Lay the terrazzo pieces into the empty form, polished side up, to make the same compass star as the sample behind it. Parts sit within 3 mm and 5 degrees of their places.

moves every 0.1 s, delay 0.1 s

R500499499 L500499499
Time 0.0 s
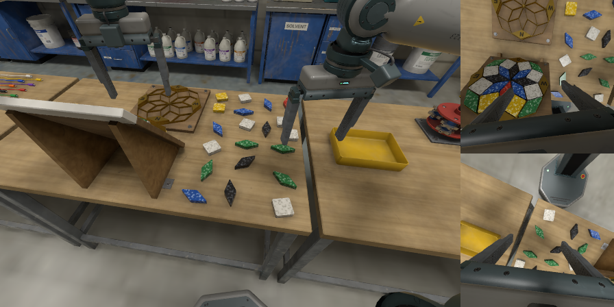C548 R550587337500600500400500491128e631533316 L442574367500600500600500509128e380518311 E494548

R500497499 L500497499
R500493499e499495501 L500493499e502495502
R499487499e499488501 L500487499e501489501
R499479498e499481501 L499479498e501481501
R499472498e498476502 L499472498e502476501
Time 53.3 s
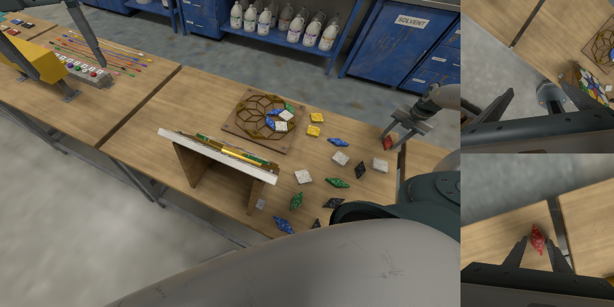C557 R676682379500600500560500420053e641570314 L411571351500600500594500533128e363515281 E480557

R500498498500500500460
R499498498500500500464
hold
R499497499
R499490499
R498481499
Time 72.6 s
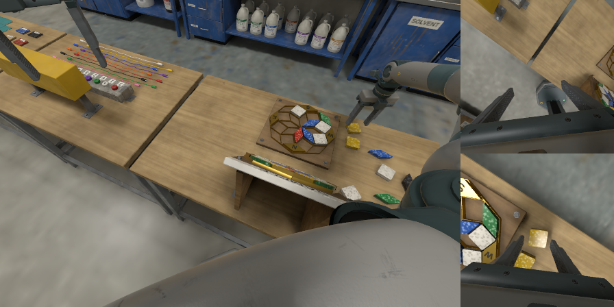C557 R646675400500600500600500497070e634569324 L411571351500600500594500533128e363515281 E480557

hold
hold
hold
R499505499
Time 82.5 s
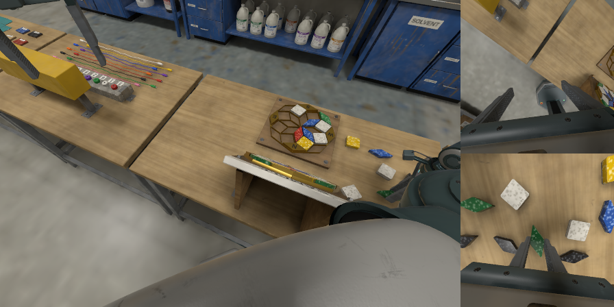C557 R648676315500600500568500573036e660542263 L411570352500600500594500533128e363515282 E480557

R473477539501491500500e499508518
R466485549500491500500e497514535
R461490556500491500500
R459494559500491500500
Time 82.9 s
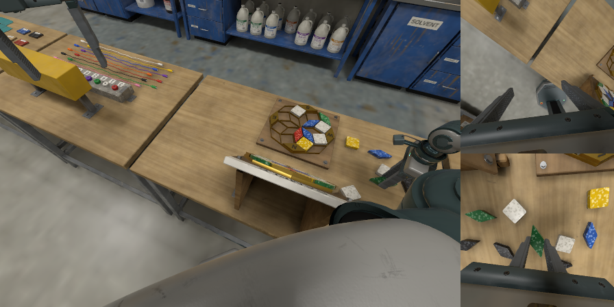C557 R640669328500600500560500580036e660544266 L411571352500600500594500533128e363515282 E480557

R458496559501490500500
R458497559501490500500
R458498559501490500500
R458498559501491500500
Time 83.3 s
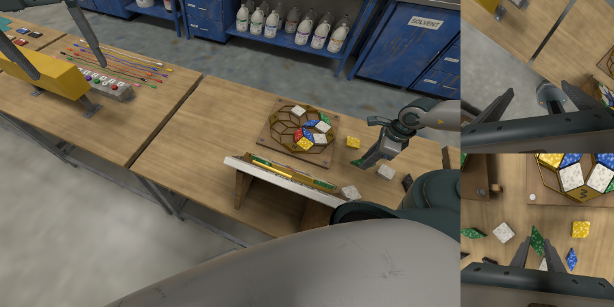C557 R627668347500600500551500586036e658550282 L411571352500600500594500533128e363515281 E480557

R458498560501491500500
R458498560501491500500
R458498560501490500500e470517558
R458498559501490500500e467515557
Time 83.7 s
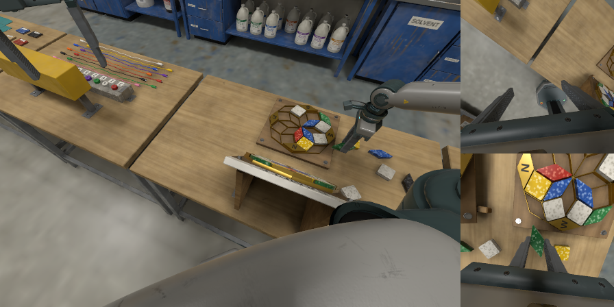C557 R616668364500600500544500590036e652556300 L411571352500600500594500533128e363515281 E480557

R458498559501490500500e463514557
R458497559501491500500e460513556
R459497559501491500500
R458498559501491500500
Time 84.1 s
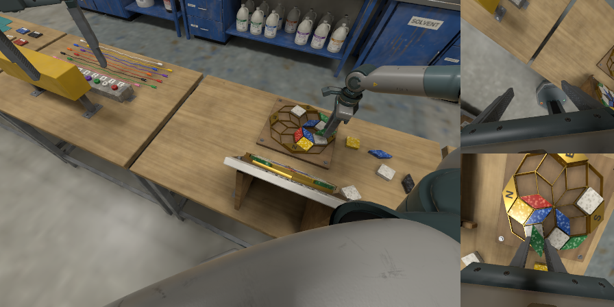C557 R602668385499600500533500595036e641560317 L411571351500600500594500533128e363515281 E480557

R459498559501490499500
R458498559501490499500
R458497560501490500500
R458497559501491500500
